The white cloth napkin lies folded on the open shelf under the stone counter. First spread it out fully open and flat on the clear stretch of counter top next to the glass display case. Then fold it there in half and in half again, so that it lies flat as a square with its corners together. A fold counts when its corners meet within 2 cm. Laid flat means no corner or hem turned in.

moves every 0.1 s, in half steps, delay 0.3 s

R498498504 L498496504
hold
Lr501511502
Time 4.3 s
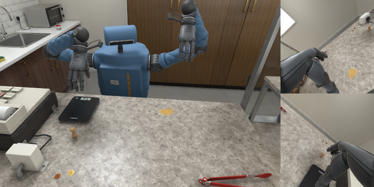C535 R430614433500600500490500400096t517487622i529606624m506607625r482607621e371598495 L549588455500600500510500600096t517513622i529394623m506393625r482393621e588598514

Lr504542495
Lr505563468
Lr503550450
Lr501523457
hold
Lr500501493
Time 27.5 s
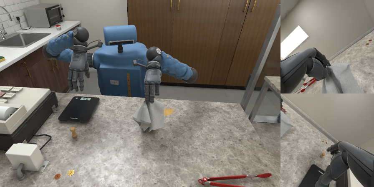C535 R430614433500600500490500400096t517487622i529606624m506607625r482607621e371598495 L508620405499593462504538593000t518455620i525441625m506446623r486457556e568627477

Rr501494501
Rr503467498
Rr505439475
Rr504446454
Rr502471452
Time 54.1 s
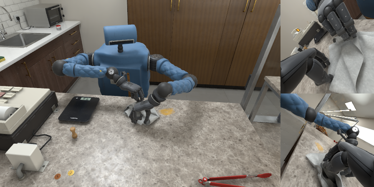C535 R496658454532593481580463453000t517544621i524557624m506554623r486543557e384618481 L498664420495599486599503488032t516478624i526430625m506429624r487460567e570638477

L494506499500486500500t500506500i500497500m500496500
L494506499500486500500t501506500i500497500
L496506500502488501500t501507500i500496500m500496500
L496504500502488501500t501506500
L495504497500488500500t501507500i500496500m500496500
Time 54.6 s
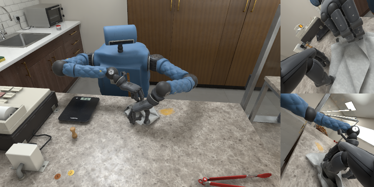C535 R496658454532593481580463453000t517544621i524557624m506554623r486543557e384618481 L497664420497599485600503498043t516483624i526424625m506424625r487460567e570638478

L495506497500486500500t501507500
L496506500500486500500t501508500i500495500m500496500
L496506498500488500500
L496504498502488501500t502507500i500496500m500496500
L495504497501488503500m500497500
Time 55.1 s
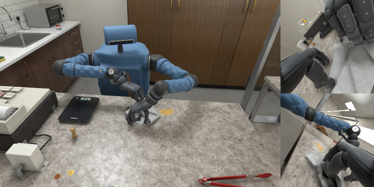C535 R496658454532593481580463453000t517544621i524557624m506554623r486543557e384618481 L495664419499599485599503510055t516490623i527419625m506419625r487460567e571638478

L496506498499490502500
hold
Lt502500500
hold
Lt502499500
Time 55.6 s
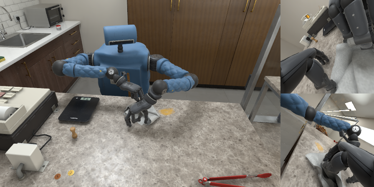C535 R496658454532593481580463453000t517544621i524557624m506554623r486543557e384618481 L494664417500599485598503520066t517497623i527415625m506414625r487460567e571637478

Lt502498500
hold
Lt502497500
hold
Lt502496501
hold
Lt502496501
Lt502495501
hold
hold
Lt502495500
Lt502494500
hold
hold
Lt501496500
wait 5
Lt501497501
hold
Lt501498501
hold
hold
hold
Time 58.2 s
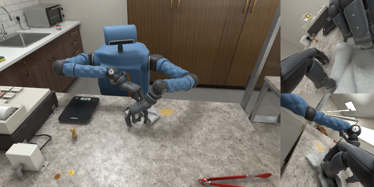C535 R496658454532593481580463453000t517544621i524557624m506554623r486543557e384618481 L495664417500599485598503520061t517492624i527414625m506414624r487460567e571637478

Lt502498500
hold
hold
Lt501499500
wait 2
L499506502501500503500t501497500i500501500m500502500
L503504503500502509500t500495500i500502500m500503500r500500499
L506502505499506517500t500499500i500501500m500502500r500499500
L507502508500510515500t500496500i500501500m500502500r500499500
L507504508499512511500t501485499i500507500m500507499r500500498
L508506506498512508500t501497500i500504500m500504500r500501500
L508506506499512506500t501496500i500504499m500505500
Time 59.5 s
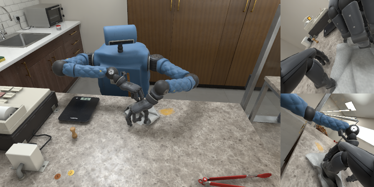C535 R496658454532593481580463453000t517544621i524557624m506554623r486543557e384618481 L495664418494599485598508518059t516491624i527416625m506416625r487460566e573639479

L506504507501514507500t501498500i500502499m500501500r500500501
L507506508501514507500t501490499i500506499m500505499r500499498
L508506506500512504500t501499500i500504500m500503500r500500501
L506506505499512502500t501494499i500504500m500504499r500500499
L504506506500512500500t501503501i500500501m500500501r500500501
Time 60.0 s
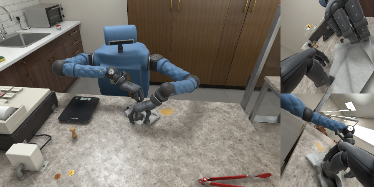C535 R496658454532593481580463453000t517544621i524557624m506554623r486543557e384618481 L497664419486598485599515508044t516482623i526421624m506422624r487460566e575642481

L505506504502512501500t501500502i500504501m500504501
L506506505502514501500t501501502r500500501
L506506505501512498500t501503501i500502500m500502500
L501510503501506489500t501496499i500505499m500504499r500500499
L497510503500500480500t501505501i500502500m500502500r500500501
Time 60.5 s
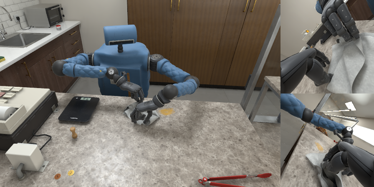C535 R496658454532593481580463453000t517544621i524557624m506554623r486543557e384618481 L499664420482597487598518496031t516474622i526426625m506426625r487460566e574643480

L494510504498496475500t500507502i500501500r500500501
L494508504498496475500t501509502r500500501
L497508503499498482500t501509502
Lt501508501
hold
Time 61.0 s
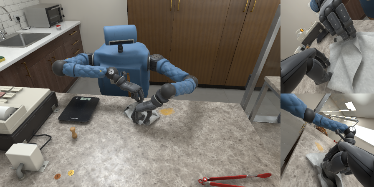C535 R496658454532593481580463453000t517544621i524557624m506554623r486543557e384618481 L500665420493599487599506492023t516470622i525431625m506431625r487460567e571640478

Lt500502500
hold
Lt500499500
hold
Lt500498500
Lt500501500i500496501m500497500
L497508501500496496500
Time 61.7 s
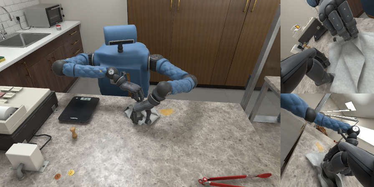C535 R496658454532593481580463453000t517544621i524557624m506554623r486543557e384618481 L499665420499599486600500493031t517479624i526431624m506431625r487460567e570639477

L496508500500490496500t500503500i501493501m500496500
L492508498499488497500t500504500i501492501m500497500
L492508498499488497500i501490501
L492506498499488497500t500505500i501487501m500497500
L492506498501488498500t500502500
L492506498501488498500t500503500i501485500m500496500
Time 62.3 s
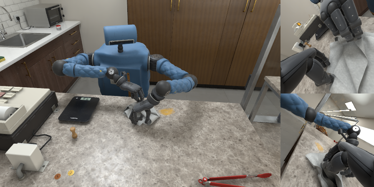C535 R497658454532593481580463453000t517544621i524557624m506554623r486543557e384618481 L499665420501599486600499499036t517481624i526431624m506426625r487460567e570639477

L492506498499488497500t500501500
L492506498499488497500t500504500i501486499m500495500
L492506498499488497500t500502500m500497500
L493506497501488498500t500505500i501490500m500495500
L493506497501488498500
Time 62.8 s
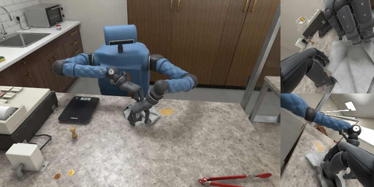C535 R496658454532593481580463453000t517544621i524557624m506554623r486543557e384618481 L497664419502599487600499509048t517485624i527419624m506422625r487460567e570638477

L493506497499488497500t500506500i501494500m500495500
L493506497499488497500t500506500i500497500
Lt500505499i500499500
Li500498500
L499506502t501494500i500504501m500504500r500500499
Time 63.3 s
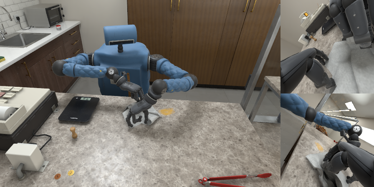C535 R496657454532593481580463453000t517544621i524557624m506554623r486543557e384618481 L496665417504599487598499521064t517492624i528407624m506415625r487460567e570638477

Lt501485500i499509501m500508499r500500497
Lt501481499i499512500m500509498
Lt501488499m500506499r500500497
Li499511500m500505500r500500497
Lt500499500r500500497
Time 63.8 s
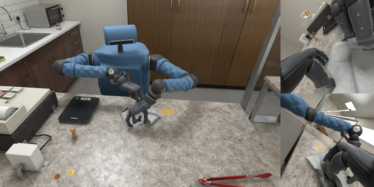C535 R496658454532593481580463453000t517544621i524557624m506554623r486543557e384618481 L495665417503599486597500523055t517485624i528409625m506420624r487460565e570638477

Lt499501500r500500497
Lt499502500m500502500r500500497
Lr500499498
Lt500502501m500500501r500499500
Lt500502501r500500502
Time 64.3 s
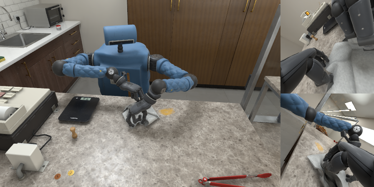C535 R496658454532593481580463453000t517544621i524557624m506554623r486543557e384618481 L495665417503599486597500523040t517478623i527416624m506426624r487459561e570638477

Lr500500503
Lt500501500r500500503
L503504503t500502500i500504500m500499500r500500502
L503498503i499505500m500498500r500501503
L501490503t500508500i500501500m500492500r500501504
L499482502501502498500t500503500i500504500m500497500
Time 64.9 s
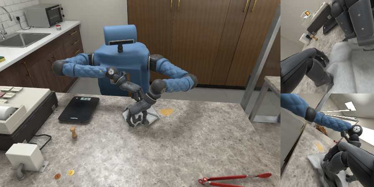C535 R496658454532593481580463453000t517544621i524557624m506554623r486543557e384618481 L495665417503599486597500523043t517481624i527417625m506426625r487459562e570638477

L495474502503508499500t500504500i500499500m500496500
L494472504506514501500t500499500i500501500m500501500
L490476502508518502500i500501500
L488482501508522502500i500501500
L486488502507524503500t500498500
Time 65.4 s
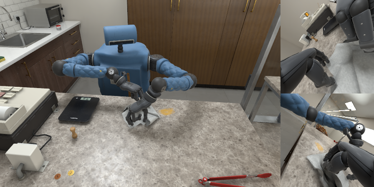C535 R497658454532593481580463453000t517544621i524557624m506554623r486543557e384618481 L495661417504599488598498519049t517486624i527420625m506420625r487460567e568636476

L485496504507524503500t501491499i500504500m500505499r500500499
L483500503508524502500t500497500i500503500m500504500r500499500
L483500503508524502500t500496500i500505500m500505500r500500501
L483502503505522503500t500501500i500502500m500501500r500500501
L486508502504518502500t500491499i500505500m500504499r500500499
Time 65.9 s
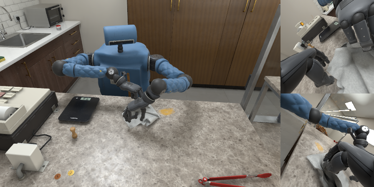C535 R496658454532593481580463453000t517544621i524557624m506554623r486543557e384618481 L492658417500600496600500498040t517480623i526423625m506424624r487460566e561635472

L488512503504512502500t500498500i500503500m500503500r500500499
L489516504503506499500t500494499i500504499m500504499
L494518504t500503501i500501500m500499501
L497518503t500502500m500499500r500500501
L499514502t500502501m500499501
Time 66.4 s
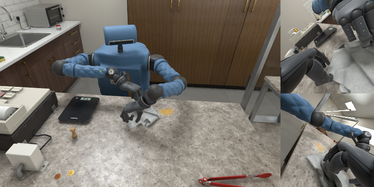C535 R496658454532593481580463453000t517544621i524557624m506554623r486543557e384618481 L488661418497600501598503481030t517476623i526429625m506429624r487460566e553636469

L499508502
hold
hold
hold
L498502504
L498504504t500498500i500501500m500502500
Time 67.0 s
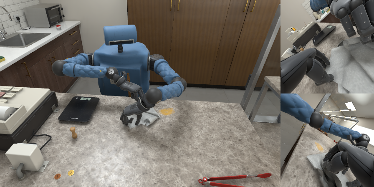C535 R496658454532593481580463453000t517544621i524557624m506554623r486543557e384618481 L487665417498600501598502481031t517477624i526429625m506429625r487460567e552639469

Lt500497499
L501506503t501486497i500506499m500506498r500500498
Lt502477494i499510498m500510496r500500497
Lt502475492i499511497m500511496r500500497
Lt502480493i499510497m500510497r500500497
L498502504i499507498r500500497
L499504502t501496500i500505500m500503500r500500497
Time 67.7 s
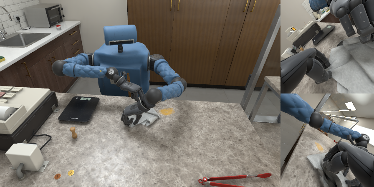C535 R496658454532593481580463453000t517544621i524557624m506554623r486543557e384618481 L488665418498600501598502481014t517466621i525435624m506435623r487460565e552639469

Lt500500501i500503500m500501501r500500497
L499506502t500503502i500502500m500500501r500500497
Lt499505502i500501500m500499501
Lt499505502i500500501m500499501r500499498
hold
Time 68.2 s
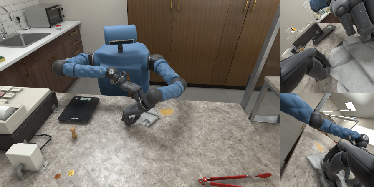C535 R496657454532593481580463453000t517544621i524557624m506554623r486543557e384618481 L487665418498600501598502481000t518454619i525441623m506443622r487459560e552639469

Lt501494498i500503500m500503499r500498499
Lt502484494i499508498m500508497r500499500
Lt503482492i499509497m500509496r500499500
Lt503483492i499509497r500500499
Lt503483492i499510496m500507497
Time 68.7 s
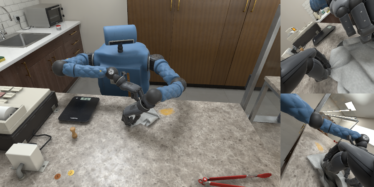C535 R496658454532593481580463453000t517544621i524557624m506554623r486543557e384618481 L487665418497600501598503481000t518457620i524443623m506444622r487458558e552639469

Lt503483492r500500499
Lt503483492i499511496
Lm500508496
Lt503483492
Rm500489495
hold
Rm500489494 Lt503483492i499511496
Ri499487495
hold
Lt503482492
hold
Li499511496
Li499512496m500509496
L501508503
Lt504482491i499512495m500510496
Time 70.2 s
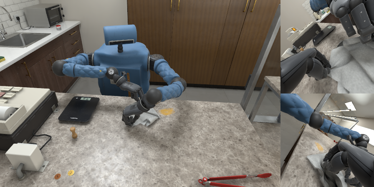C535 R496658454532593481580463453000t517544622i524557624m506553623r486543557e384618481 L487665418497600501598503481000t517454620i524443624m506446622r486457557e552639469

Li499512495
hold
Lt504481491m500510495
Li499512495
R499492502 L502500501
R499484502 L502490501i499513495
R497476501 L503474503
R497470503e499480506 L501460507499498502500
R489466506499502502500e493474510 L508450510498490504500m500510495
R480462506500504500500e483476512 L518448513497484505500
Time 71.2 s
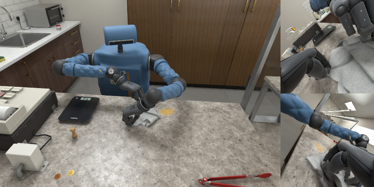C535 R496657454532593481580463453000t517544622i524557624m506553623r486543557e384617481 L487665417498600501598502481000t516454621i524444624m506446623r486457557e552639469

R470458508500506500500 L529444518498476508500
R462454507500508500500 L536442523499468511500
R460450510500508500500 L539436525497466512500
R460452510500510500500 L540438527497466512500
R459454508500510500500 L538440527499466513500e556484537
